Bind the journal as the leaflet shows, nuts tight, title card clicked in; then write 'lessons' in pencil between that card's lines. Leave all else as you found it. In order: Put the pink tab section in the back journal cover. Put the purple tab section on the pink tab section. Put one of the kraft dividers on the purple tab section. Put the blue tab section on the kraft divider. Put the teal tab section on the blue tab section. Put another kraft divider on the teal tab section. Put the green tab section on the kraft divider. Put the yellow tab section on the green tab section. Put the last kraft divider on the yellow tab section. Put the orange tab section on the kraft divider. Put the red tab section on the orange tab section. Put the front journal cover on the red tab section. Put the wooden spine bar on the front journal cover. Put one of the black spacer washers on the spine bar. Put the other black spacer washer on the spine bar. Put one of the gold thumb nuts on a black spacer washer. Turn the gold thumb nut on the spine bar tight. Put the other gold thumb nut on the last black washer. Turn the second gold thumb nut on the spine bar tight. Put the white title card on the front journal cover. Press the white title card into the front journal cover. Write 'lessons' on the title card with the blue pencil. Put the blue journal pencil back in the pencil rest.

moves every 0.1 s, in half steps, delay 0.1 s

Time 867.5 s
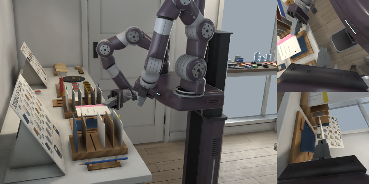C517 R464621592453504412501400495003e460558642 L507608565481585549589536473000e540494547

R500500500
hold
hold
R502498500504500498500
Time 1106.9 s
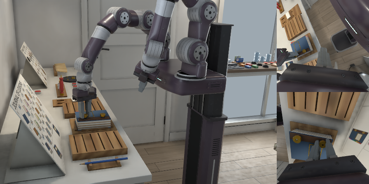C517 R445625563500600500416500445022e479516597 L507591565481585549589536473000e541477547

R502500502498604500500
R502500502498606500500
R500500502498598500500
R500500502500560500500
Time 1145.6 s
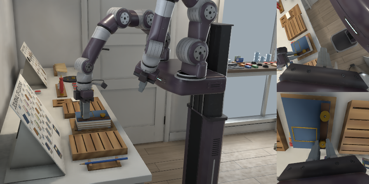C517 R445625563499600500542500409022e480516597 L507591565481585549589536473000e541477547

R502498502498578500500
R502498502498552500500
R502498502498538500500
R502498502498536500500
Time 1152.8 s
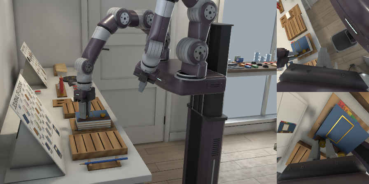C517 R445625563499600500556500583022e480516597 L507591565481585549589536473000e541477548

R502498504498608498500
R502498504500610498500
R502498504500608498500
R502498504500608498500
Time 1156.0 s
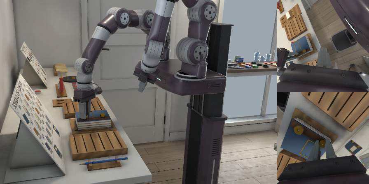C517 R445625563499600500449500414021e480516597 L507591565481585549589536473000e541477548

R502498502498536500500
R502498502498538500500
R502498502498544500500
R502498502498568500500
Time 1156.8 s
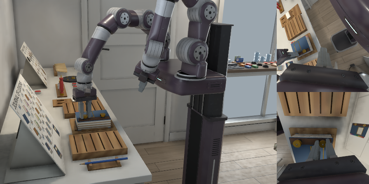C517 R445625563500600500416500446022e480516597 L507591565481585549589536473000e541477548

hold
hold
R502498502500528500500
R502498502500556500500
R502498502500566500500
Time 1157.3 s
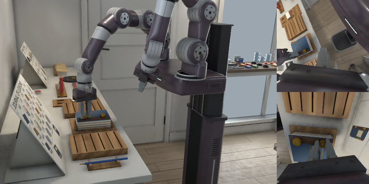C517 R445625563500600500413500451022e480516597 L507591565481585549589536473000e541477548

R502498502500560500500
R502498502500540500500
hold
hold
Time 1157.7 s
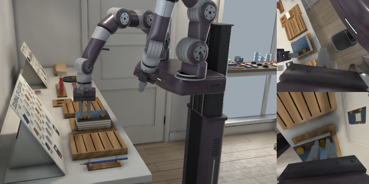C517 R445625563500600500401500488022e480517597 L507591565481585549589536473000e541477548

hold
R502498502498526500500
R502498502498548500500
R502498502500536500500
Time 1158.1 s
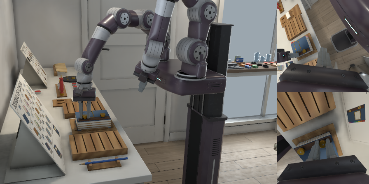C517 R445625563500600500400500496022e480517597 L507591565481585549589536473000e541477548

R502498502500512500500
hold
hold
R502498502500526500500
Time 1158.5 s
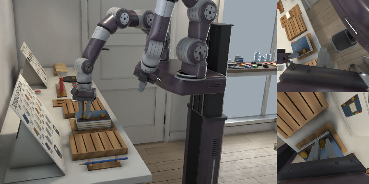C517 R445625564500600500401500512021e480516597 L507591565481585549589536473000e541477548

R502498502500548500500
R502498502500538500500
hold
hold
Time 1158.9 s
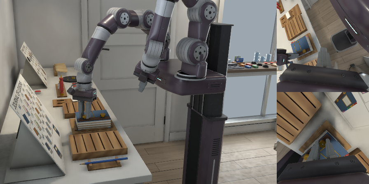C517 R445625564500600500405500533022e480516597 L507591565481585549589536473000e541477548

R502498502500504500514
R502498502500504500512
hold
R500498500
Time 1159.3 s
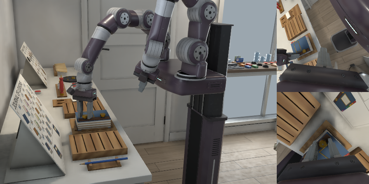C517 R445625564500600500406500534034e480516597 L507591565481585549589536473000e541477548

R500494500
R502476502
R501458508500496502500
R495456530500480502500
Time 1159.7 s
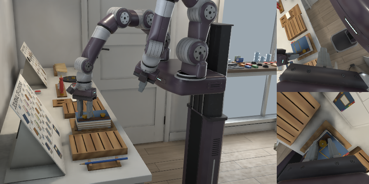C517 R445623564500600500406500535034e480515597 L507591565481585549589536473000e541477547

R490464555500460500500
R483474583500442498500
R480482600500430500500
R476488612502422500500
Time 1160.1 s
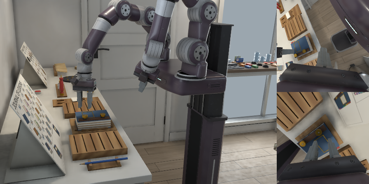C517 R443616574499600499400499509034e480507605 L507591565481585549589536473000e540478547

R476492616502418500500
R473498620502416500500
R472502618502418500540
R468504617502420500540
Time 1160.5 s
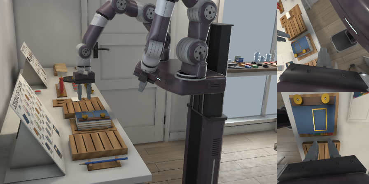C517 R438614598500600499413499451034e476501618 L507591565481585549589536473000e540478547

R464508615502422502540
R462512615502424502520
R458516614502424502500
R456518610502428500500
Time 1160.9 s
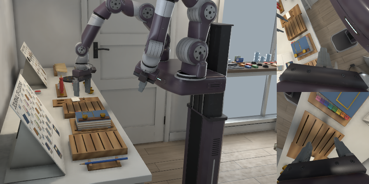C517 R431616623500600498454498411082e471502633 L507591565481585549589536473000e540478547

R454520610502430502500
R455524608500434502500
R459526602500438502500
R465526583502452502500
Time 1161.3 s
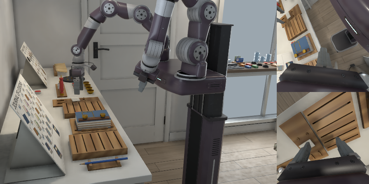C517 R422621646501600497504497400084e465508647 L507591565481585549589536473000e541478547

R473524566502464502500
R481526550502476502500
R484530543502484502500
R489536533
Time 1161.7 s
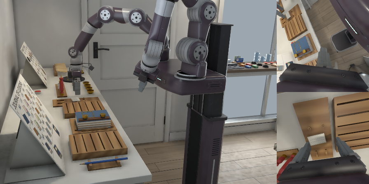C517 R416627661501600497533497406084e461516656 L507591566481585549589536473000e541477547

R491536525
R497522514
hold
hold
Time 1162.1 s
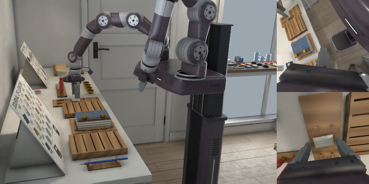C517 R414634667501600497536497407084e458523659 L506591566481585549589536473000e541477548

R502496498500498500500
hold
hold
hold
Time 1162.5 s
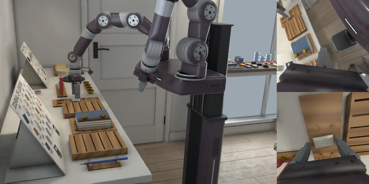C517 R414634667501600497537497407084e458523659 L507591566481585549589536473000e541477547

R502498500
R502498498
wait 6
R502500498
R504502498504502502500
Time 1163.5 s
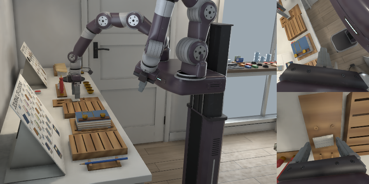C517 R414634666501600497537497407084e458523659 L507591566481585549589536473000e541477547

R504506498
R504506496504502500500
R504506498504500500500
R502506500
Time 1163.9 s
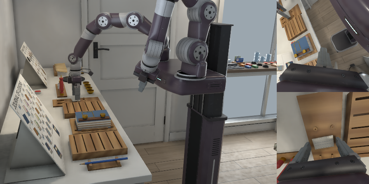C517 R414635666500600500536500407084e458524658 L507591566481585549589536473000e541477547

R502508498
R502508498
R504508500
R502506500
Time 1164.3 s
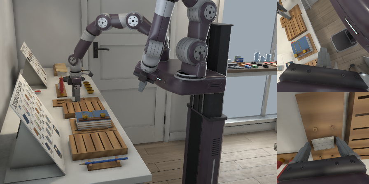C517 R414637666500600501536500407084e458525658 L507591566481585549589536473000e541477547

R502504500
hold
hold
R502498498
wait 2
R502498500500502500471
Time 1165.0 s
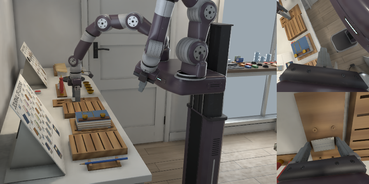C517 R414639666500600501536500407084e458526658 L507591566481585549589536473000e541477547

hold
hold
hold
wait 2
R502494498
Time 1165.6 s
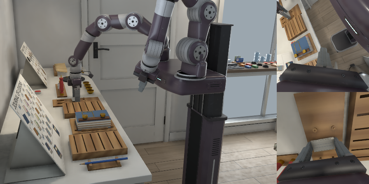C517 R414639666500600501535500406071e458526658 L507591566481585549589536473000e541477547

R502474498
R505454494
R512446477
R521450456
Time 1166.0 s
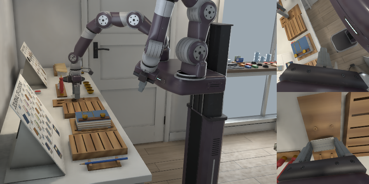C517 R415632665500600501535501406071e459522658 L506591566481585549589536473000e541477547

R527456432
R535462415500502500500
R543466400
R543470392498502500500
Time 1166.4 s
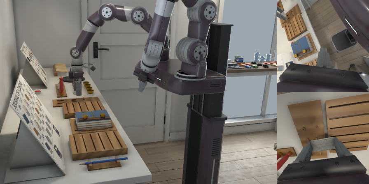C517 R420624650499600502534502406071e463512649 L506591565481585549589536473000e540478547

R546474386498504498500
R548478386
R548484386496502500500
R548488384496502500500
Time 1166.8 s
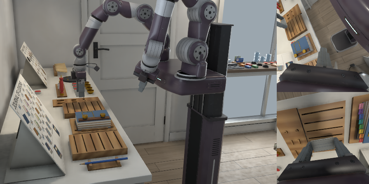C517 R429619626499600502532502405071e469505635 L507591565481585549589536473000e540477548

R546494384498504500500
R546500384
R546506386496502500500
R546512388496502500500
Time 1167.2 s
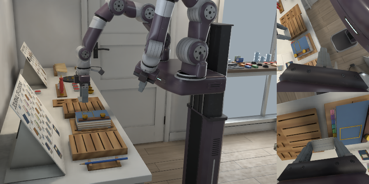C517 R438618601499600501530502405071e475503621 L507591565481585549589536473000e540477547

R540512406
R532512425498502500500
R521516448
R513518467
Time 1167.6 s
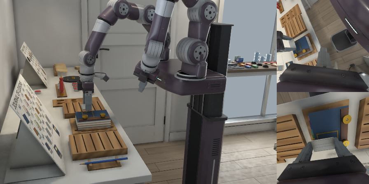C517 R445621583499600501529501404071e479507608 L507591565481585549589536473000e540477548

R508512483
hold
hold
hold
hold
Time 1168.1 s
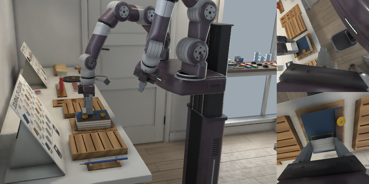C517 R446623579499600500529500404071e479509605 L507591565481585549589536473000e541477547

hold
R500498502
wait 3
R502500502
hold
hold
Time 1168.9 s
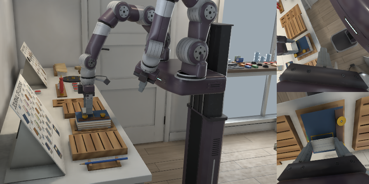C517 R446623579499600500529500404071e479509605 L507591565481585549589536473000e541477547

hold
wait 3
R502500502
R504504502500502500500
R504508502
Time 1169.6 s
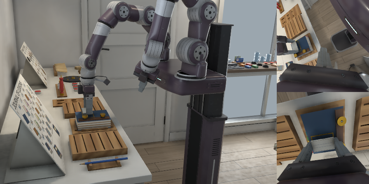C517 R446624579499600500529500404071e479510605 L507591565481585549589536473000e540478547

R504510502
R504510502
R506510503
R506510503
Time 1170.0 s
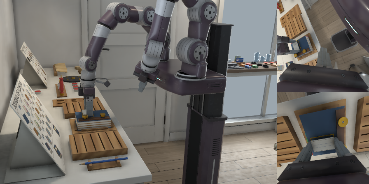C517 R446626580499600500528500404071e478511605 L507591565481585549589536473000e540478547

R504510502
R500510500
R502498502
hold
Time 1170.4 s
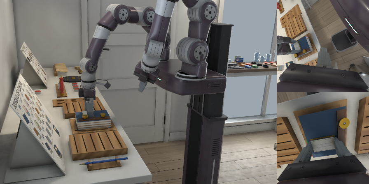C517 R447628580499600501528501404071e478513604 L507591565481585549589536473000e540477547

R500498500
hold
hold
hold
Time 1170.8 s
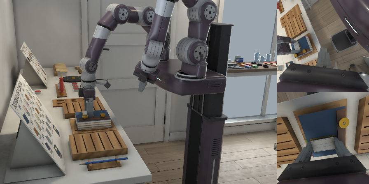C517 R447628580499600500528501404071e478512604 L507591565481585549589536473000e540478547

hold
R502498502500500500514
R502498502500500500504
hold
hold
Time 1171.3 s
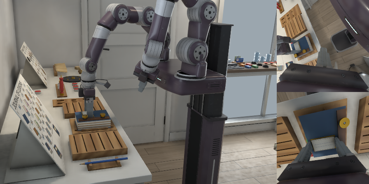C517 R446628580499600500528501404075e478512604 L506591565481585549589536473000e540478547

hold
R502498500
hold
R502488502
R502480502
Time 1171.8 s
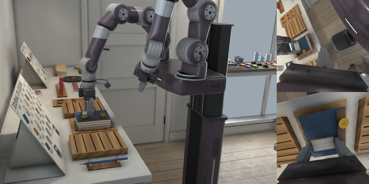C517 R447628580499600500528501404075e478512604 L507591565481585549589536473000e540478547

R498484500
R494492499500500498500
R494496499
hold
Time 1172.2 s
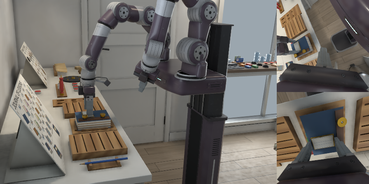C517 R446625579500600500528500404075e479511605 L507591565481585549589536473000e541477547

hold
R502498502498498500460
R502498502498498500460
R502498502500500500460
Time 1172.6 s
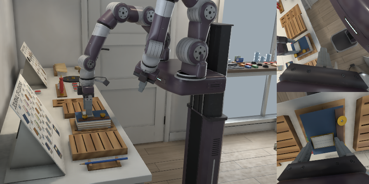C517 R446625579500600500529500404073e478511605 L507591565481585549589536473000e541477547

R500498502500500500470
hold
hold
hold
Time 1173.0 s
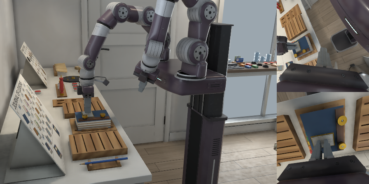C517 R445625579500600500529500404012e478511605 L507591565481585549589536473000e540478547

R504502502
R502506502
hold
hold
R502498500
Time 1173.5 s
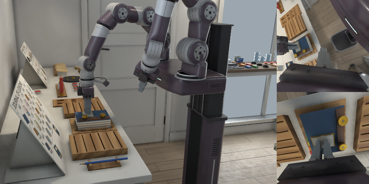C517 R445626580500600500529500404012e478511605 L507591565481585549589536473000e540478547

hold
hold
hold
R502502502
R502506502
